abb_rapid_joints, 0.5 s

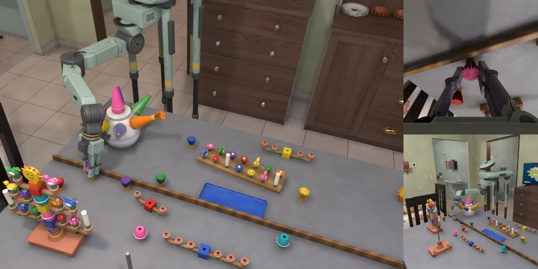R joints -2 96 -92 69 -98 85 -109, 801 371 50, 26 0 -97, 0 100 0, 31. Torso joints 610. Base. Camera 1292 1284 1085, -60 -45 -66, -63 78 3
MoveAbsJ [-1.5,95.8,-92.2,68.8,-97.8,85.2,-109.3], vmax, fine, tool0;
g_MoveTo 31.5;
Set_torso [609.6];
Set_base [0.0,0.0,0.0];

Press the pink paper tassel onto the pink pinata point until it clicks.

MoveAbsJ [-0.8,97.3,-89.0,69.2,-96.8,87.8,-112.7], vmax, fine, tool0;
g_MoveTo 26.7;
Set_base [0.0,-0.1,0.0];
